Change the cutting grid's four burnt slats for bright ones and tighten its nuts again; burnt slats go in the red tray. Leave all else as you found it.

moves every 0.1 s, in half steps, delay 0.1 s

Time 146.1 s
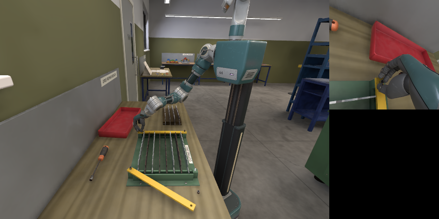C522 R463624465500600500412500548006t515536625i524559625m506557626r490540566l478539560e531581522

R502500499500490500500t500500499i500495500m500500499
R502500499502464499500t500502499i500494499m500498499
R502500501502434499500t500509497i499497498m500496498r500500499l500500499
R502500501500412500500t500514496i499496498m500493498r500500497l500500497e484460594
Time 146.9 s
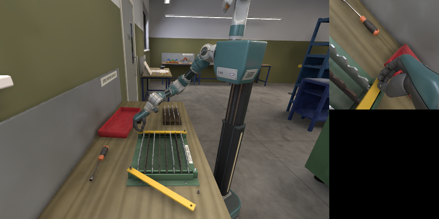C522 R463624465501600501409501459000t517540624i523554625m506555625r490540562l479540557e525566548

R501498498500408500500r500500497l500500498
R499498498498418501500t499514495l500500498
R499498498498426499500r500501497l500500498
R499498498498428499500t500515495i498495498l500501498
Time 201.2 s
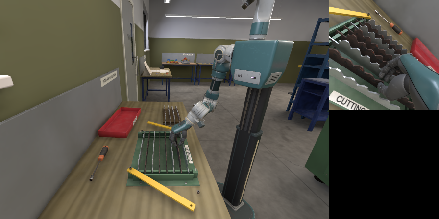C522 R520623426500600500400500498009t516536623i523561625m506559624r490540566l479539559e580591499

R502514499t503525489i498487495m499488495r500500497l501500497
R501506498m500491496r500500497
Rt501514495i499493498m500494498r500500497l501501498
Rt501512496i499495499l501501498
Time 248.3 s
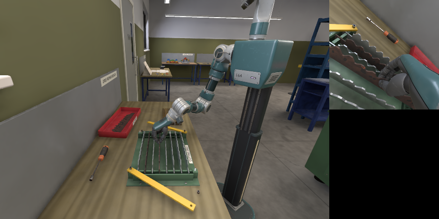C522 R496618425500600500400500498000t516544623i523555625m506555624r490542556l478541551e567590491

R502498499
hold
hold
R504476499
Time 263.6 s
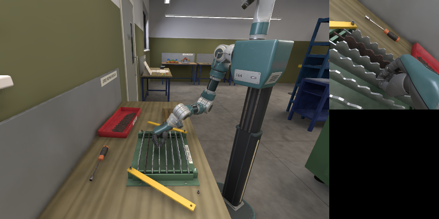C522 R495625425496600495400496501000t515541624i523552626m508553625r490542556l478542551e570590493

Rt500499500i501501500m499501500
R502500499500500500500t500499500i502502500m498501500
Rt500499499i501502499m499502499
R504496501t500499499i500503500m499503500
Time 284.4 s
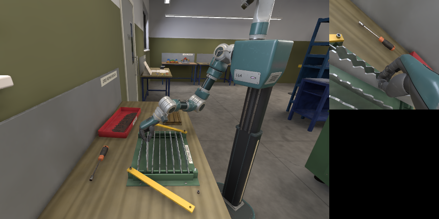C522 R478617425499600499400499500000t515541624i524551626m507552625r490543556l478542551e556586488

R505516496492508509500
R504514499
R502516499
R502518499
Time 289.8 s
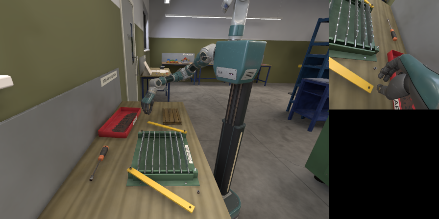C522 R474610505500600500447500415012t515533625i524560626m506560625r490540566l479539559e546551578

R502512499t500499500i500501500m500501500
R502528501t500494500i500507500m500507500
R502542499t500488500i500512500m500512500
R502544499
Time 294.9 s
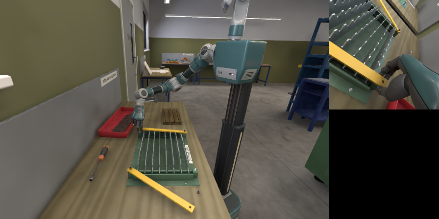C522 R463621465493600500502500400018t515530625i524563626m505563625r490542556l478542551e522567544

R499500498
R499506498
R501508498
R501506498
R502506499
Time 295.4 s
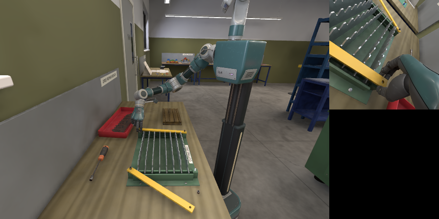C522 R463623464493600500501500400018t515530625i524563626m505563625r490542556l478542551e522568543

R504506499
R504508499499500498500
R502508499499500496500
R502506499500500494500
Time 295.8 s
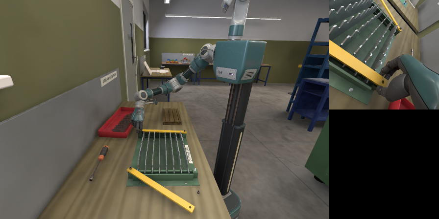C522 R463626464494600500501500400018t515530625i524563626m505563625r490542556l478542551e522568542

R502506499500500494500
R502506499500500492500
R504506499
hold
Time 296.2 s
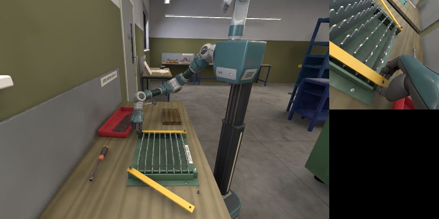C522 R463627464499600500501500400018t515530625i524563626m505563625r490542556l478542551e521568540

R504498499500500500500
hold
R502498499
Rt501517495i499490497m500493497
Rt499500500i500499500m500499500
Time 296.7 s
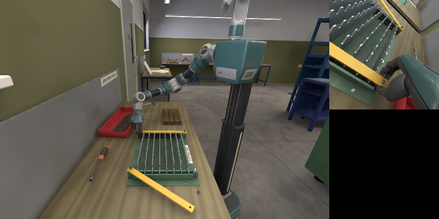C522 R463627464500600500501500400019t515529625i524563626m505564625r490542556l478542551e521568539

Rt500499500i500501500m500501500
Rt500499500i500502500m500502500
Rt500499500i500502500m500502500
Rt500498500i500503500m500503500
R502488499t500493499i499508499m500507500r500500503l500499502
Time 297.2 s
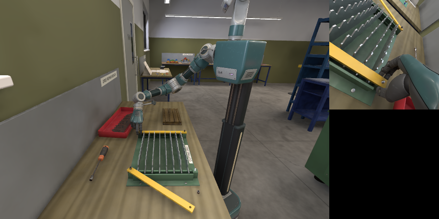C522 R463627464500600500501500400024t514527625i524566626m505566625r490542556l478542551e521568539

R504470499t501495499i500506499m501505500r500499504l501498505
R502456514r501497504l500499504
R504456541r500499505
R504468570l500500502
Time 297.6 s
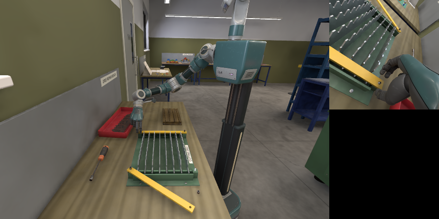C522 R463620468499600500502500400035t515522624i524572625m506571625r490540561l478540556e521565544

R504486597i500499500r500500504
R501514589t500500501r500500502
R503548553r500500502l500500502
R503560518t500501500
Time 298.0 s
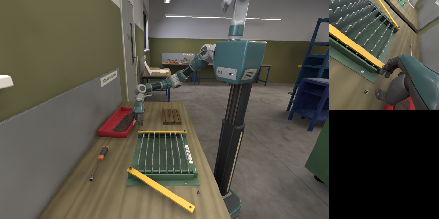C522 R463621485499600500501500400035t515521624i524571625m506571625r490540565l478540557e525563554

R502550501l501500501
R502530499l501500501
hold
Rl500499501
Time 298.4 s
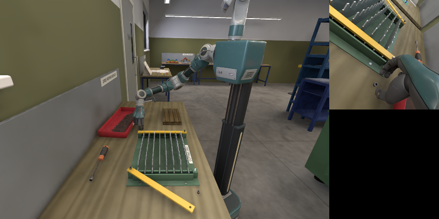C522 R463630485500600500502500400033t515523624i524571625m506571625r490541566l479540559e526565552

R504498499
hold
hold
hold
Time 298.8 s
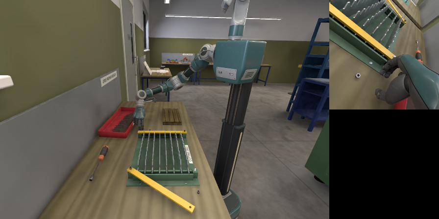C522 R463630485500600500502500400033t515523624i524571625m506571625r490540566l478539560e526565552

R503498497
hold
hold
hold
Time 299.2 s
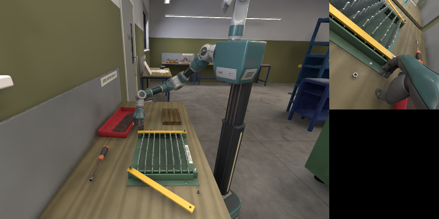C522 R463630485500600500502500400033t515523624i524571625m506571625r490540566l478539560e526565552

R504480499
R509462502
R538466508
R568482511
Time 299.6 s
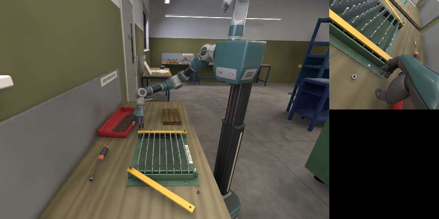C522 R466625486500600500501500400033t515523624i524571625m506571625r490540566l478539560e528563556

R577500513
R566514512
R539526505
R515530500
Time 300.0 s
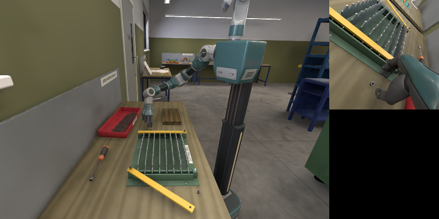C522 R479628488499600500501500400033t515523624i524571625m506571625r490540566l478539560e535562564

R504520499
hold
hold
hold
hold
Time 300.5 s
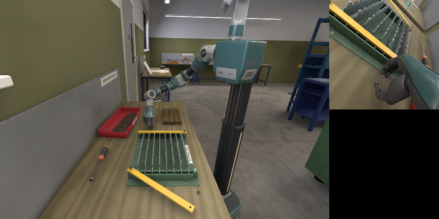C522 R479630488500600500501500400033t515523624i524571625m506571625r490540566l478539560e536563563

R501506498502472499500t500502500i500497500m500497500
R501514498502446499500t500504500i500495500m500495500
R501516498500442500500t500504500i500495500m500495500
R502518499499452498500t500504500i500496500m500496500
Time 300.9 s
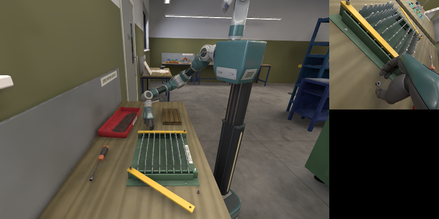C522 R479632488500600500531500405026t515526624i524567626m506567625r490540566l478539560e530564557

R504518501500472500500
R504516501500490500500t501512497i499493498m500494498r500500498l501500498
Rt500501500i500499500m500499500r500500501l501500500
R502502499i500502501m500501501r500500501
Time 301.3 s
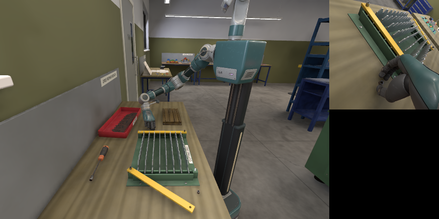C522 R479636488500600500543500410013t516534623i523561625m506562624r490540565l479539559e528565554

Ri500504501m500503501l500500501
hold
Rt500502500i500497500m500497500
Rt500505500i500495500m500495500
Ri500495500m500495500
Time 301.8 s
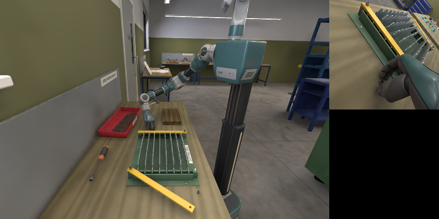C522 R479636488500600500543500410016t515531624i523562626m506562626r490540566l479539560e528565554

Rt500504500i500494500m500494500
Rt500504500i500494500m500495500
Ri500494500m500494500
Rt499504500i500493499m500494499
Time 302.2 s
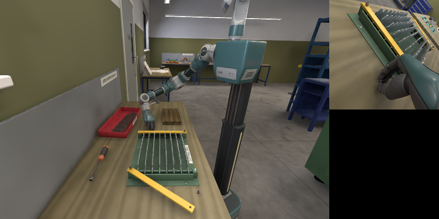C522 R479636488500600500543500410004t516536624i524555626m506555626r490540566l479539560e528565554

Rt500501499i500497499m500499499
Rt500507497i499497498m500498498r500500498l500500499
Rt501513495i498496498m500496497r500500497l501500497
Rt501514495i498494497m499494497r500500497
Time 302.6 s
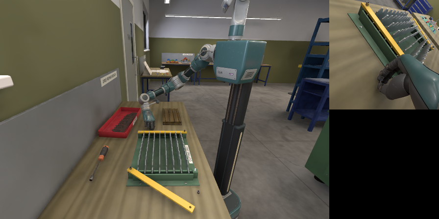C522 R479636488500600500543500410001t515538623i523554625m507554625r490540564l479539558e528565554

Rt501512496r500500497l501501497
Rr500500497
Rr500500497l500500498
Rr500500497l500500498
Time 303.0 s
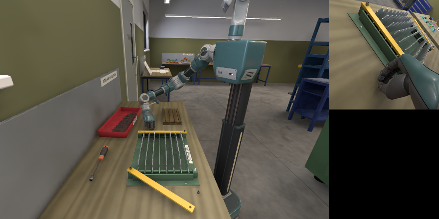C522 R479636488500600500543500410000t515539623i523553625m505554625r490540560l479539555e528565554

hold
R503494497r500501497l500501498
R503478497
R502460499
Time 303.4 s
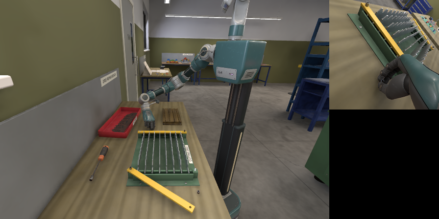C522 R479634488500600500543500410000t515539623i523554625m505554625r490541558l479540553e528565554

R502446501r500501499l500501498
R501438498500494500500
R492438486500476500500
R484444474502456499500r499501499
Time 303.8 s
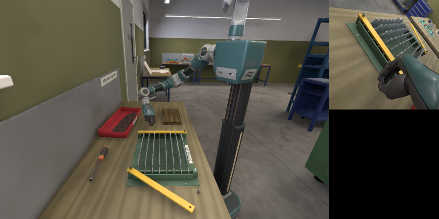C522 R478620486500600500554500416000t515539623i523554625m505553625r490542557l478541551e525561556

R478466461502436499500
R472488456500422500500
R472498454500418500500
R474498455502418499500
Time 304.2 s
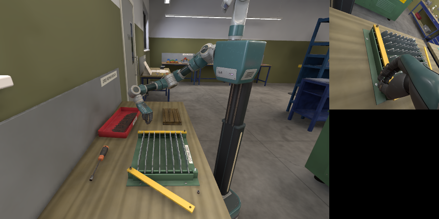C522 R471618477500600500591500458000t515539623i523554625m505553625r490543556l478541551e511559536

R474498455502418499500
R472498456502418499500
R472498454501418502500e458452387
R475500457501422502500e469452395
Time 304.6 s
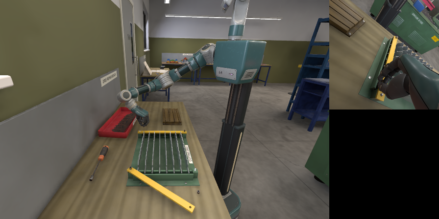C522 R465619467500600500598500518000t515539623i523554625m505553625r490543556l478541551e501552512

R481508472501444502500
R494518485500470500500
R501514496500488500500
hold
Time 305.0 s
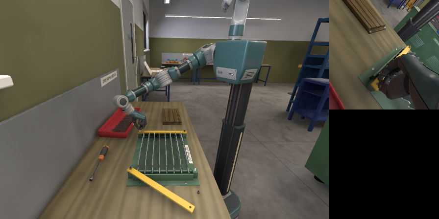C522 R463621464501600500592499538000t515539623i523554625m505553625r490543556l478541551e499549500

R504500499
hold
hold
hold
hold
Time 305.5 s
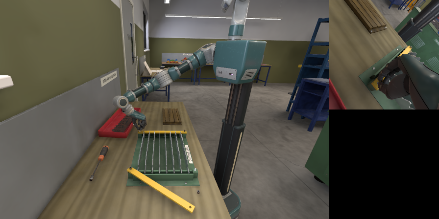C522 R463622464500600500592500538000t515539623i523554625m505553625r490543556l478541551e499549500

hold
R506498500
Rt500510497
hold
hold
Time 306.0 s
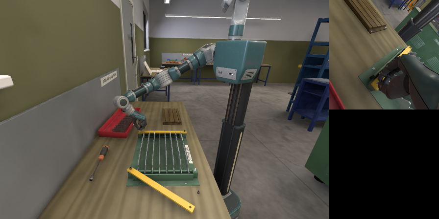C522 R463622464500600500592500538000t515539623i523553625m505554625r490543556l478541551e499549500

R502504499
R500508500
R502506499
R504504501
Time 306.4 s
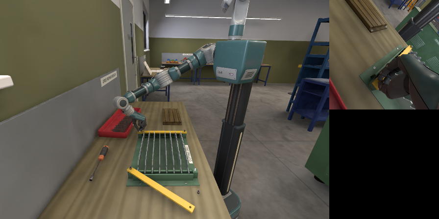C522 R463623464501600500592500538000t515539623i523553625m505554625r490543556l478541551e500549498

R504506501
R504506501
R504502499t500511496i499493498
hold
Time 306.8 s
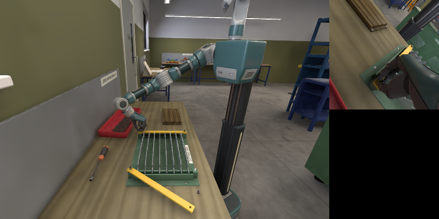C522 R463624464501600500592499538000t515539623i524553625m505553624r490543556l478541551e500549497

hold
R504502501501504502500
R504502501501512502500
R507500502500538500500
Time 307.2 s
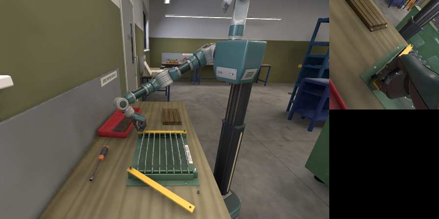C522 R463624464500600500594500535000t515539623i524553625m505553624r490543556l478541551e500549498

R507502502498566501500
R506502500498586501500
R508502500498598501500
R508502500498604501500t502512496
